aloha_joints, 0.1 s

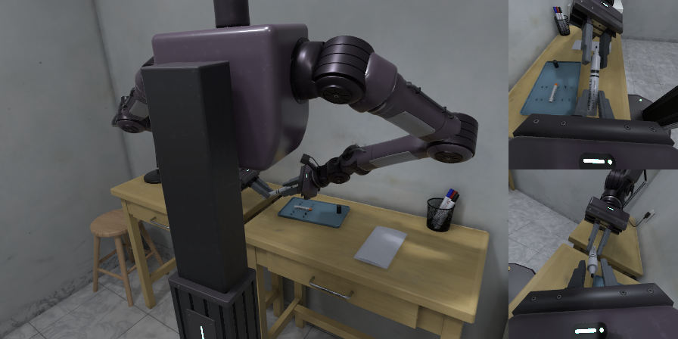R joints 46 42 -91 99 -19 11 -173, 379 60 151, 2 88 -47, 86 23 46, 27. L joints 25 61 -62 96 -39 25 -164, 380 130 124, 3 -85 -53, -100 1 -6, 17. Torso joints 828. Base. Camera -581 -426 656, 79 50 -37, 51 -86 -7
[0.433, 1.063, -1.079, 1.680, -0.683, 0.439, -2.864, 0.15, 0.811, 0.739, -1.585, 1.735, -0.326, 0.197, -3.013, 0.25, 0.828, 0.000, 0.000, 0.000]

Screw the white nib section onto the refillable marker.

[0.433, 1.064, -1.079, 1.680, -0.683, 0.440, -2.864, 0.00, 0.811, 0.739, -1.585, 1.735, -0.326, 0.198, -3.012, 0.00, 0.828, 0.000, 0.000, 0.000]
